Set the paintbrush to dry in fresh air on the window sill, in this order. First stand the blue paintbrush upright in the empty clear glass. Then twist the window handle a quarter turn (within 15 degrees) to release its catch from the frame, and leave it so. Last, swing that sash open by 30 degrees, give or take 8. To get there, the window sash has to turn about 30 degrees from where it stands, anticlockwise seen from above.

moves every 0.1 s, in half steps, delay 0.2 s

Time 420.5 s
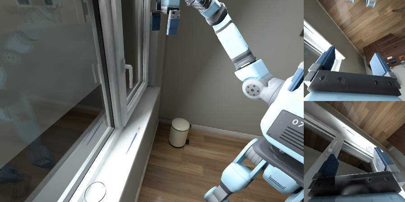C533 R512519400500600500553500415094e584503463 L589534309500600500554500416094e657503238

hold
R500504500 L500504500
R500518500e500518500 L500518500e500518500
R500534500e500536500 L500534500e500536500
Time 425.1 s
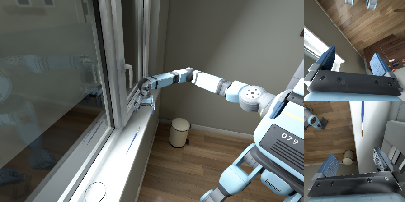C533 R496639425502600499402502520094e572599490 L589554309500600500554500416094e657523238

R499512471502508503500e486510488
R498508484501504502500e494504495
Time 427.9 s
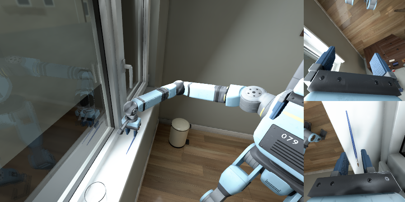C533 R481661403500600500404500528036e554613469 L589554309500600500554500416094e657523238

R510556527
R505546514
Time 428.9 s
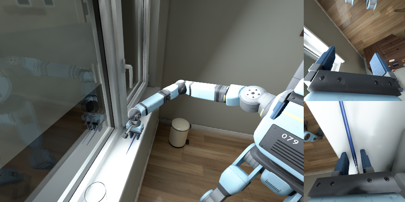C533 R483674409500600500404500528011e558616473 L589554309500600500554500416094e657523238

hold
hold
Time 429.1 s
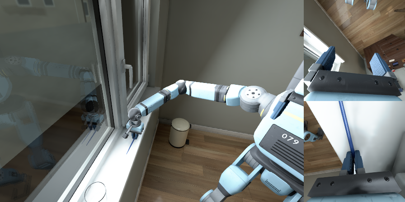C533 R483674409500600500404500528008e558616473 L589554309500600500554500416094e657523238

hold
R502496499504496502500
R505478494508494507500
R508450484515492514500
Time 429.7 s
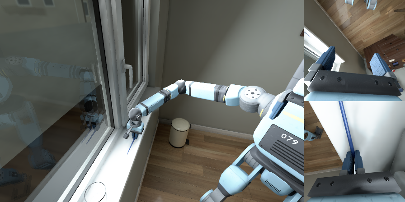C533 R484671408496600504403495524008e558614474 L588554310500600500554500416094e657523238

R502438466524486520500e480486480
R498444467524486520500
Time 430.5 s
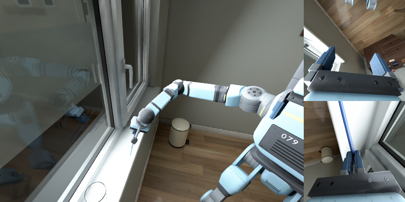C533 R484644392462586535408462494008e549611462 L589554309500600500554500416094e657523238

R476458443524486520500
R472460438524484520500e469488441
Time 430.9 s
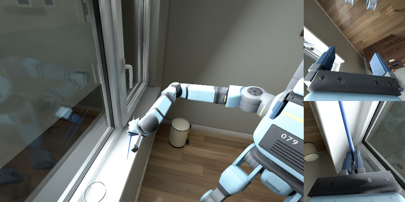C533 R478634378443568546418450473008e542610449 L589554310500600500554500416094e657523238

R464468430524486520500e474488430
R461470427524484520500e478486432
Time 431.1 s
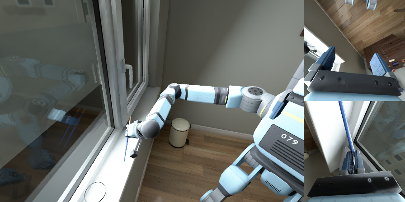C533 R475630370435559549424446464008e539609442 L589554309500600500554500416094e657523238

R460472425525484521500e480486428
R462474424525484521500e483486429
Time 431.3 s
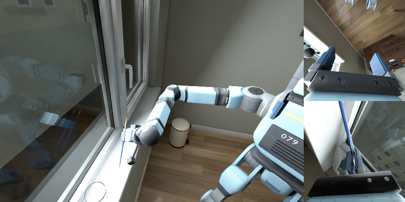C533 R470626362428549550430444455008e537607433 L589554310500600500554500416094e657523238

R461476422524484520500e485486425
R459482421524486520500e489488424
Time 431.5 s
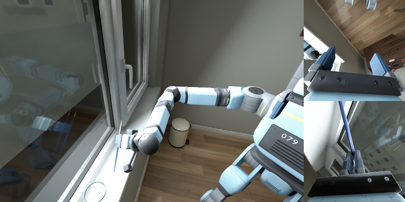C533 R467624356423541550436444447008e535605425 L589554310500600500554500416094e657523238

R460486425523486518500
R469490441518488514500
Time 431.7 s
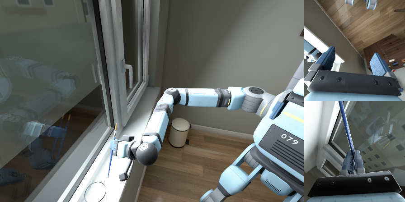C533 R463621347418530549443445439008e534604416 L589554309500600500554500416094e657523238

R479496461511490509500
R491500481
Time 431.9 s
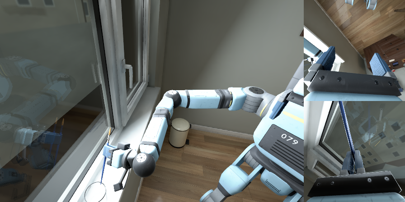C533 R459620339414520547450447432008e533603409 L589554309500600500554500416094e657523238

R498502497
R500502500500500500500
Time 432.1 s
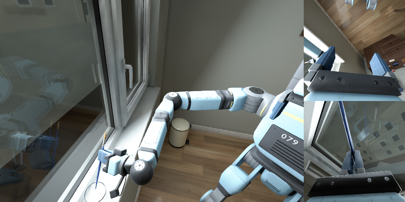C533 R457619335412516545454448429008e533603407 L589554309500600500554500416094e657523238

hold
hold
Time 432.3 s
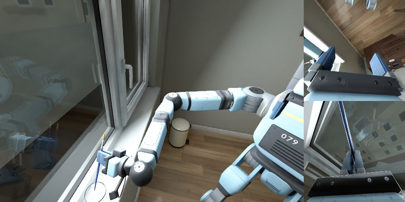C533 R457619335412516545454447428008e533604407 L589554310500600500554500416094e657523238

hold
R498510501
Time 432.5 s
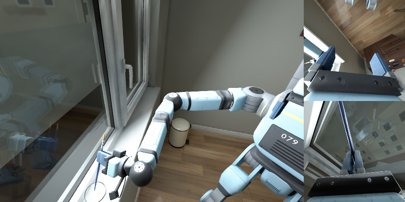C533 R457619335412516545454448428008e533604407 L589554309500600500554500416094e657523238

R497522500
R495540494
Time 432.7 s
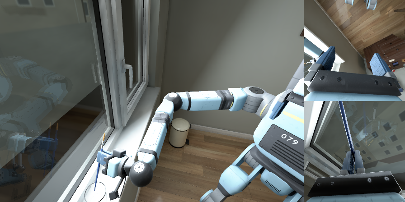C533 R457620335412516545454448429008e533604407 L589554309500600500554500416094e657523238

R495554489497498500500e502522486
R494564485e503524480
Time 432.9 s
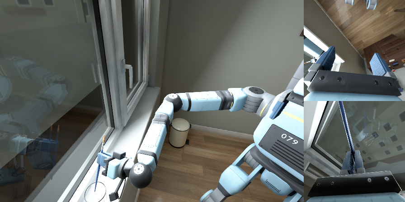C533 R456624334412516545454448429008e534606406 L589554310500600500554500416094e657523238

R494564485e504526475
R497554485
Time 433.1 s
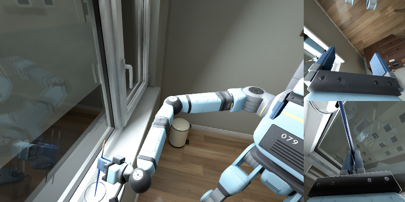C533 R456631333412517544454447429008e534609404 L589554309500600500554500416094e657523238

R497540490
R499530491
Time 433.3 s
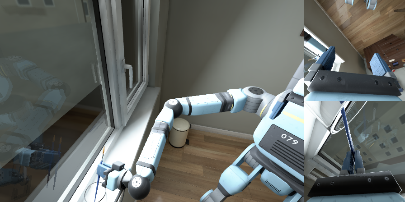C533 R455638331412517544454447429008e535612401 L589554309500600500554500416094e657523238

R500522493500500500534
hold
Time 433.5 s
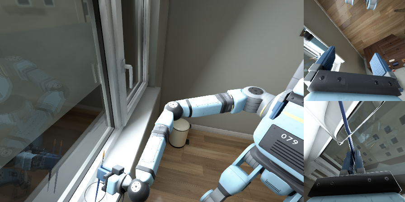C533 R455642330412517544454447429008e535614400 L589554310500600500554500416094e657523238

R499502498
hold
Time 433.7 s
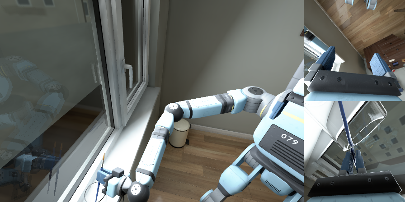C533 R455643330412517544454447429041e535615399 L589554309500600500554500416094e657523238

hold
hold
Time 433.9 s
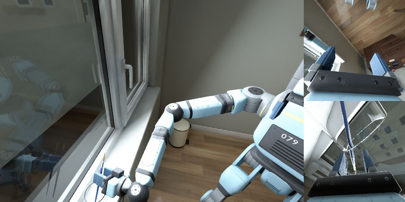C533 R455643330412517544454447429042e535615399 L589554309500600500554500416094e657523238

R513496498
R528490497503498500500
R543476511507494500500e496482542
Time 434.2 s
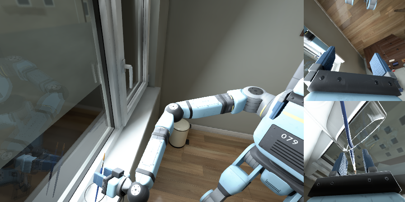C533 R456642329412517544454447429042e535615399 L589554309500600500554500416094e657523238

R555464532510490500500e495472571
R556454553513488501500e496468587
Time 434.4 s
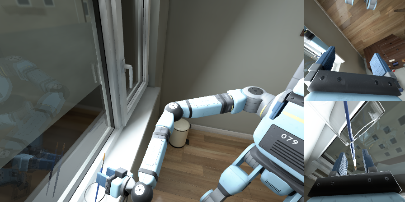C533 R461640330411516543456449426042e535613403 L589554309500600500554500416094e657523238

R551452569516488501500e502466598
R542452578516488501500e509468605
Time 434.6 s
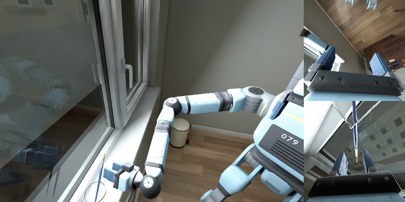C533 R467635336409513539460452422042e534609413 L589554309500600500554500416094e657523238

R537454582516488501500e515468603
R534452584514488502500e522466605
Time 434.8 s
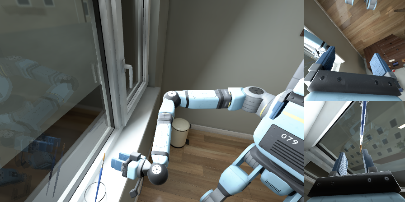C533 R473628346406510534465458416042e535606424 L589554309500600500554500416094e657523238

R532454585513490501500e529472605
R529452588513490501500e537472605
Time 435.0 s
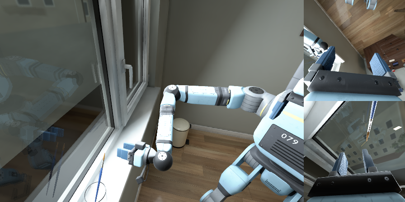C533 R477623356405508530470462413042e537602436 L589554309500600500554500416094e657523238

R526454587513488501500e544472604
R526456587513488501500e550476599
